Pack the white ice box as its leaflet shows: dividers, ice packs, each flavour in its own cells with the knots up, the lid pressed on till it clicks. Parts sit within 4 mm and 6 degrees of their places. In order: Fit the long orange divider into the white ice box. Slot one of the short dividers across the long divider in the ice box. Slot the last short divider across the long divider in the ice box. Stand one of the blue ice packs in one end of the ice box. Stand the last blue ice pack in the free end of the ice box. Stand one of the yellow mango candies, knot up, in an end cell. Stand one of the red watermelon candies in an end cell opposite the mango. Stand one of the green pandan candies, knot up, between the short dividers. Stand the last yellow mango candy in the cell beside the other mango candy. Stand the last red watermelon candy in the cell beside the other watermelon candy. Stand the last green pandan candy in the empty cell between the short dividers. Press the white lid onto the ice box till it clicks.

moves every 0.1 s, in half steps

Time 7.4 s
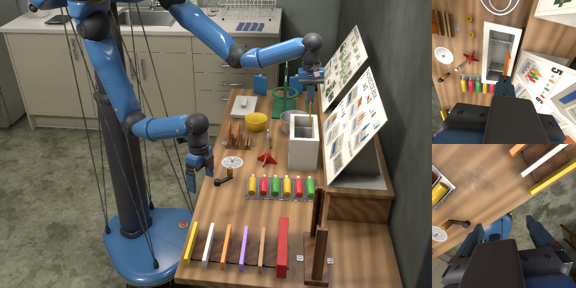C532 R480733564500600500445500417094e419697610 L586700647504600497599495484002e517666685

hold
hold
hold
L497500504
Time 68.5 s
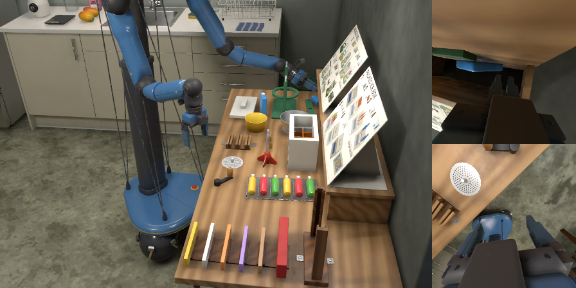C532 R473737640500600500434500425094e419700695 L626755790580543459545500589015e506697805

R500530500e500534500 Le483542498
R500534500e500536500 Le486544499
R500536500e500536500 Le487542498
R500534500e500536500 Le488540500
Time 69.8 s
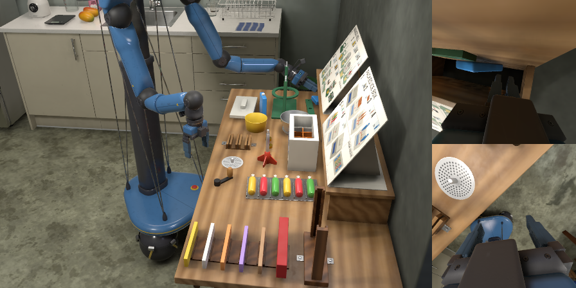C532 R473749640500600500434500425094e419714695 L626755790580543459545500589015e501713804

L517518489
L521520484
L519518480499500498500
L515510482499502498500
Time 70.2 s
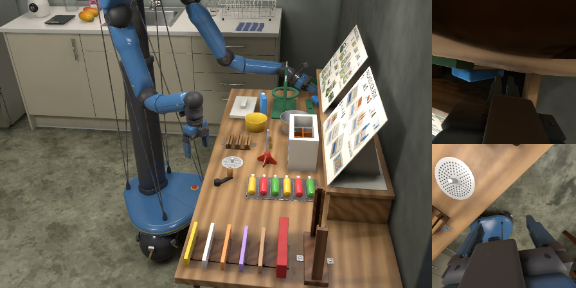C532 R473750640500600500434500425094e419714695 L630759786581542459546500589015e507711804

L509504484
L506500481499504498500
L503498480499506498500
L505498479499506498500
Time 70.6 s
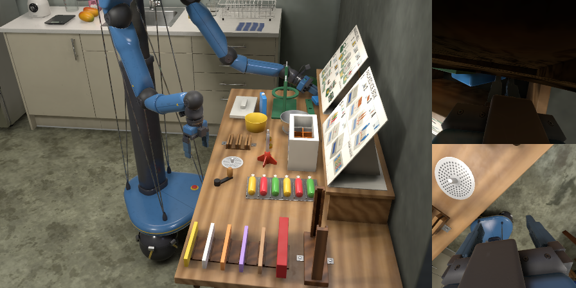C532 R473749640500600500434500425094e419714695 L632760782580541456548500588015e509709803

L505498479496508497500
L503498480497508495500
L502498478497510495500
L501498477497510495500
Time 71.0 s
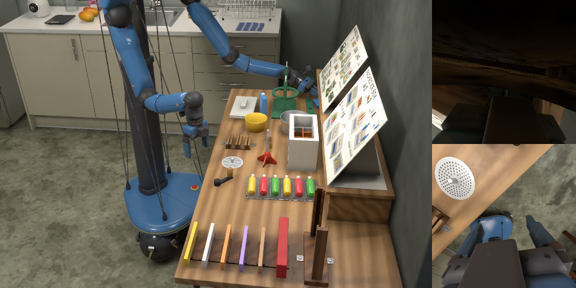C532 R473750640500600500434500425094e419714695 L632760777578537450554500584014e513707803

L499496482497510495500
L498498483496510497500
hold
L499498498499502498500
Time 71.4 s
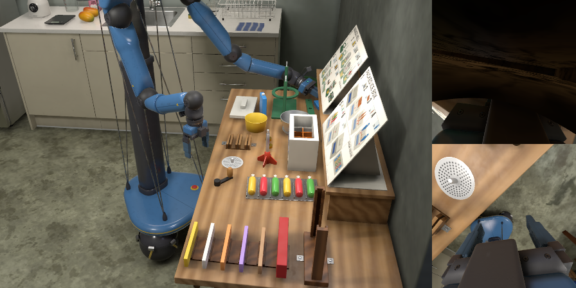C532 R473750640500600500434500425094e419714695 L632759774576534445559501581015e515706803

hold
L500500500
hold
L498498501
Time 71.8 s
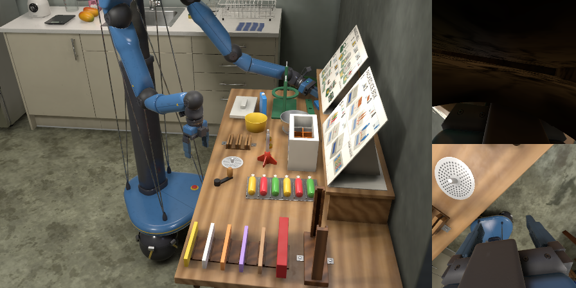C532 R473750640500600500434500425094e419714695 L632759774576534444559500581015e515706803

L496494505
L491488509
L487482509
L482480508501504502500
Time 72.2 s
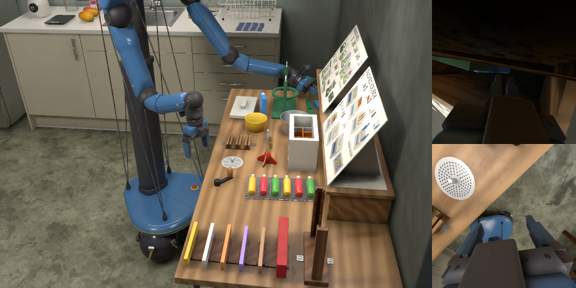C532 R473750640500600500434500425094e419714695 L630756776576534444559500580015e512708803

L481486490503512501500
L479494470504520500500
L480500459505524502500
R500500500 L480500459505522502500
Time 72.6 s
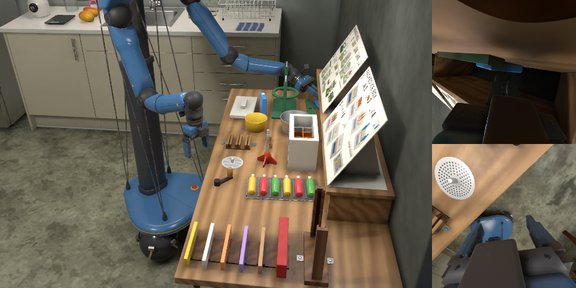C532 R473750640500600500434500425094e419714695 L626755769566537435571498571015e511708803

L480500459505522502500
L478500460505524502500
L478500460505524502500
L478500460505522502500
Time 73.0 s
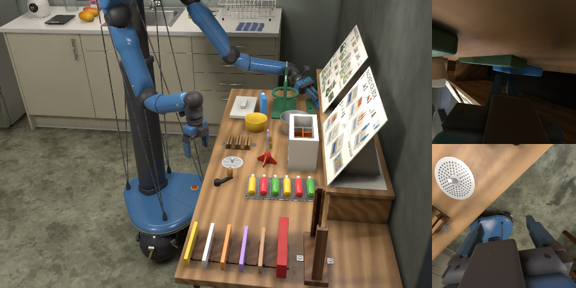C532 R472750640500600500434500425094e419714695 L621755760554541426582496557015e513707802

L479500461504522503500
L480500463504522503500
L484500470504518500500
L488500479503512501500
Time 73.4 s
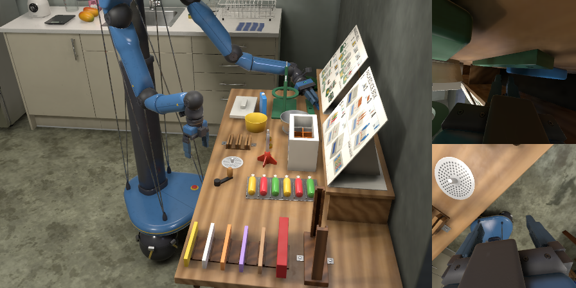C532 R473750640500600500434500425094e419714695 L617756753542543420589495545015e516705800

L494500489501506502500
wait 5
L501498502
hold
hold
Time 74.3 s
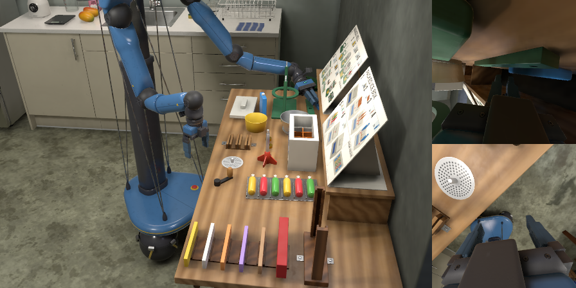C532 R473750640500600500434500425094e419714695 L617755752541544420590496543015e517705800

hold
L502502495
L503504489
L505506484
L506506481
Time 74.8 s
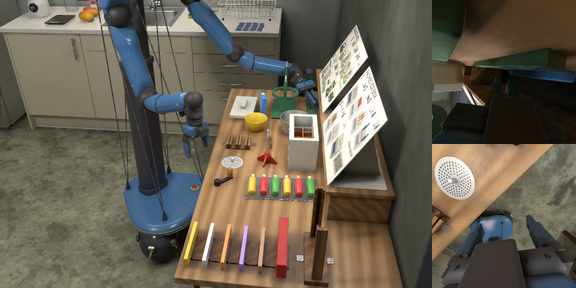C532 R473750640500600500434500425094e419714695 L618756750541544420590496543015e518704799

L506506481
L505508484
L504508491
L501508497
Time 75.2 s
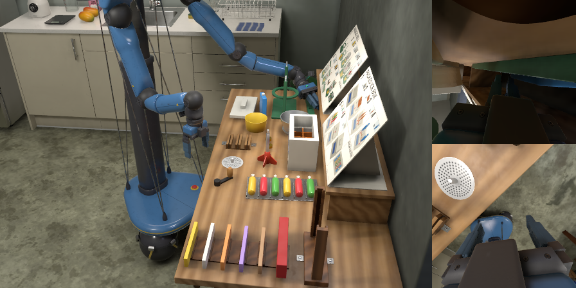C532 R473750640500600500434500425094e419714695 L619758747541544420590496543014e521702797

L498508501
hold
L498508505
L498508513
